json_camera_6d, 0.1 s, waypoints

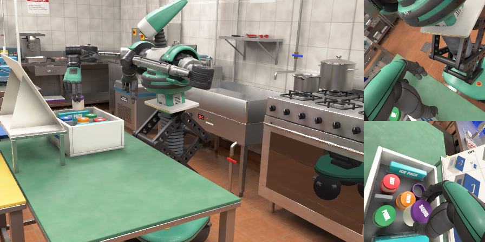R -478 -109 1771, -3 93 36, 16 36 -92, 45, tips 16 15 124, 24 75 126, 6 75 126, -10 42 56, -22 42 51. L -226 -103 1808, -2 97 24, 8 24 -97, 70, tips 15 -4 125, 24 -89 126, 6 -89 126, -10 -40 66, -21 -39 59. Base. Camera 548, 3 -97 -24
{"right": {"position": [-0.478, -0.109, 1.771], "rotation": [0.986, -0.027, 0.166, 0.164, 0.358, -0.919], "gripper": 0.045, "thumb": [0.016, 0.015, 0.124], "index": [0.024, 0.075, 0.126], "middle": [0.006, 0.075, 0.126], "ring": [-0.010, 0.042, 0.056], "little": [-0.022, 0.042, 0.051]}, "left": {"position": [-0.226, -0.103, 1.808], "rotation": [0.997, 0.004, 0.079, 0.076, 0.241, -0.968], "gripper": 0.070, "thumb": [0.015, -0.004, 0.125], "index": [0.024, -0.089, 0.126], "middle": [0.006, -0.089, 0.126], "ring": [-0.010, -0.040, 0.066], "little": [-0.021, -0.039, 0.059]}, "base": [0.000, 0.000, 0.000]}

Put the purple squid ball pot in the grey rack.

{"right": {"position": [-0.469, -0.084, 1.699], "rotation": [0.999, 0.021, 0.024, 0.014, 0.365, -0.931], "gripper": 0.031, "thumb": [0.016, 0.034, 0.121], "index": [0.023, 0.067, 0.124], "middle": [0.006, 0.065, 0.123], "ring": [-0.010, 0.042, 0.057], "little": [-0.021, 0.042, 0.051]}, "left": {"position": [-0.226, -0.103, 1.809], "rotation": [0.996, 0.013, 0.085, 0.079, 0.248, -0.965], "gripper": 0.071, "thumb": [0.015, -0.004, 0.125], "index": [0.024, -0.089, 0.126], "middle": [0.006, -0.089, 0.126], "ring": [-0.010, -0.040, 0.066], "little": [-0.022, -0.040, 0.059]}, "base": [0.000, 0.000, -0.001]}
